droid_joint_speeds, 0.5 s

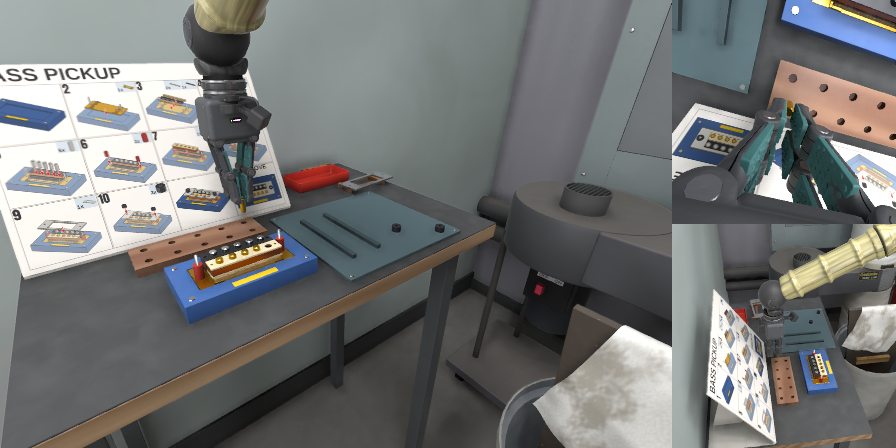R joints 129 5 -13 67 8 -62 -1, 923 -398 69, 0 0 -100, 25 97 0, 8. Torso joints 499. Camera 455 -71 274, 55 -71 -44, -79 -62 1

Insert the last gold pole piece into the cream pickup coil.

[0.36, -0.13, -0.01, 0.63, 0.05, 0.26, -0.02, 1.00, 0.000]
